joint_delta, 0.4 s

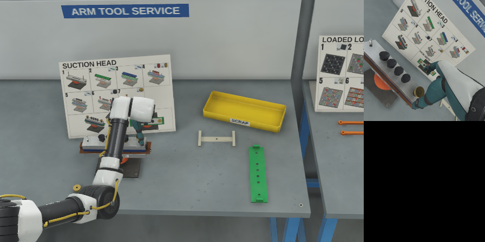R joints 41 30 76 39 -83 -20, 590 -423 152, -1 1 -100, 97 25 -1, 94, tips 15 -7 124, 24 101 126, 6 101 125, -10 40 66, -21 39 59. Torso joints 404. Base. Camera -596 -681 1379, 71 6 -70, 4 -100 -5

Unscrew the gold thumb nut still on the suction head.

R604451338445542435499t500501501i500500500m500500500r500500500l501499500 B500500500
